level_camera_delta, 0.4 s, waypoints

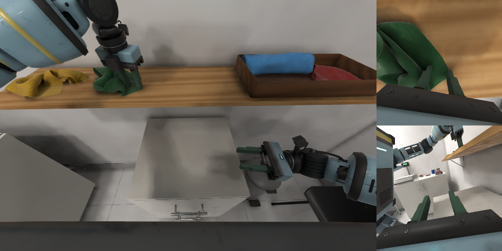R 172 370 187, -100 -1 8, 8 0 100, 46. L -192 239 403, 3 99 12, 97 0 -24, 36. Base. Head 0 49. Camera 1324, 0 75 66, 100 0 0

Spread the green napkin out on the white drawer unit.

R500499499 L500503500500500500494 B500500500 E500499
